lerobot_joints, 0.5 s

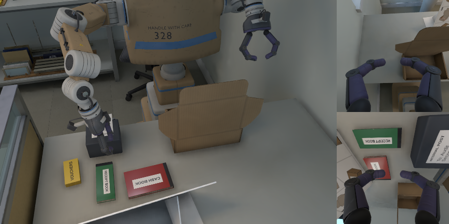R joints 115 28 -128 55 -65 41 -53, 537 -331 117, 8 24 -97, -99 10 -6, 30, tips 0 -24 130, 0 23 131. L joints 151 27 -111 124 -70 5 -86, 450 197 304, 65 -1 -76, -2 -100 0, 30, tips 0 24 130, 0 -23 130. Torso joints 383. Base. Camera 1191 -276 832, -72 15 -67, 22 98 -2
{"right_j1.pos": 114.7, "right_j2.pos": 28.0, "right_j3.pos": -128.0, "right_j4.pos": 54.5, "right_j5.pos": -65.1, "right_j6.pos": 41.3, "right_j7.pos": -53.5, "right_grip.pos": 24, "right_thumb_x.pos": 0.0, "right_thumb_y.pos": -24.0, "right_thumb_z.pos": 129.9, "right_index_x.pos": 0.0, "right_index_y.pos": 22.9, "right_index_z.pos": 130.6, "left_j1.pos": 151.2, "left_j2.pos": 27.3, "left_j3.pos": -111.3, "left_j4.pos": 124.3, "left_j5.pos": -70.1, "left_j6.pos": 4.7, "left_j7.pos": -85.6, "left_grip.pos": 24, "left_thumb_x.pos": 0.0, "left_thumb_y.pos": 23.7, "left_thumb_z.pos": 130.0, "left_index_x.pos": 0.0, "left_index_y.pos": -23.0, "left_index_z.pos": 130.2, "t1.pos": 383.2, "forward.pos": 0.0, "left.pos": 0.0, "turn_left.pos": 0.0}

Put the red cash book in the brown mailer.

{"right_j1.pos": 109.7, "right_j2.pos": 16.9, "right_j3.pos": -145.1, "right_j4.pos": 33.1, "right_j5.pos": -58.4, "right_j6.pos": 62.3, "right_j7.pos": -49.8, "right_grip.pos": 24, "right_thumb_x.pos": 0.0, "right_thumb_y.pos": -24.8, "right_thumb_z.pos": 130.5, "right_index_x.pos": 0.0, "right_index_y.pos": 23.8, "right_index_z.pos": 130.4, "left_j1.pos": 151.5, "left_j2.pos": 27.3, "left_j3.pos": -111.2, "left_j4.pos": 124.3, "left_j5.pos": -70.2, "left_j6.pos": 5.0, "left_j7.pos": -85.6, "left_grip.pos": 24, "left_thumb_x.pos": 0.0, "left_thumb_y.pos": 24.0, "left_thumb_z.pos": 129.6, "left_index_x.pos": 0.0, "left_index_y.pos": -23.1, "left_index_z.pos": 130.1, "t1.pos": 382.1, "forward.pos": -0.1, "left.pos": 0.0, "turn_left.pos": 0.0}
